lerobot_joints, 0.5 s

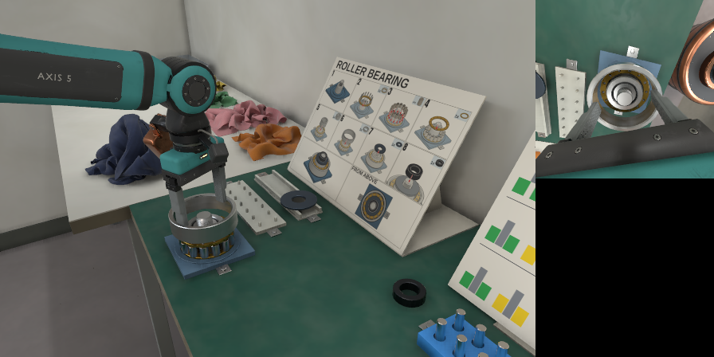R joints 15 1 106 0 73 -104, 642 -152 92, 0 0 -100, -100 0 0, 87. Camera 194 -679 486, 69 57 -45, 61 -79 -6
{"j1.pos": 14.7, "j2.pos": 1.3, "j3.pos": 105.5, "j4.pos": 0.1, "j5.pos": 72.8, "j6.pos": -104.5, "grip.pos": 80}

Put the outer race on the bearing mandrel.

{"j1.pos": 14.8, "j2.pos": 1.7, "j3.pos": 106.9, "j4.pos": 0.1, "j5.pos": 71.0, "j6.pos": -104.2, "grip.pos": 86}
